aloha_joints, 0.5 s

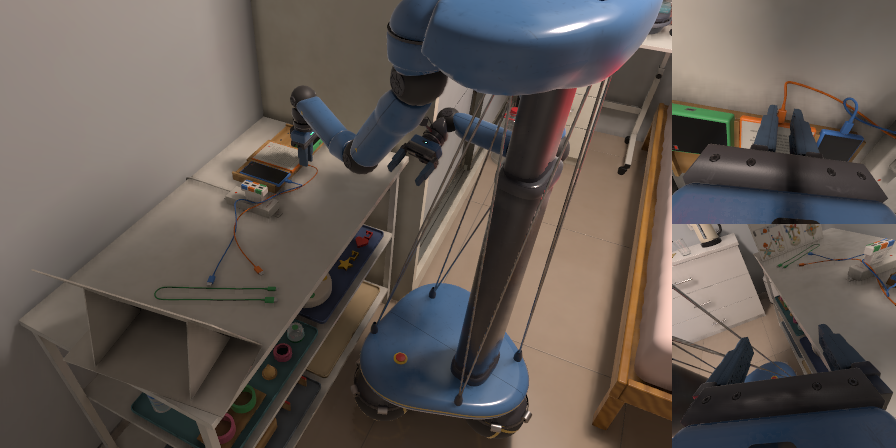R joints 2 -35 125 66 -89 91, 234 -18 112, 6 91 -41, 100 -6 0, 92. L joints -19 27 74 -1 -100 32, 572 51 49, 1 1 -100, -23 97 0, 21. Torso joints 673. Base. Camera -438 1085 1054, 48 -57 -67, -77 -64 -1
[-0.328, 0.470, 1.285, -0.010, -1.745, 0.560, 0.22, 0.035, -0.609, 2.185, 1.150, -1.549, 1.588, 0.98, 0.673, 0.000, 0.000, 0.000]

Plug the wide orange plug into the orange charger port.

[-0.221, 0.283, 1.637, -0.095, -1.870, 0.951, 0.32, 0.036, -0.609, 2.185, 1.150, -1.549, 1.587, 0.98, 0.673, 0.000, 0.000, 0.000]
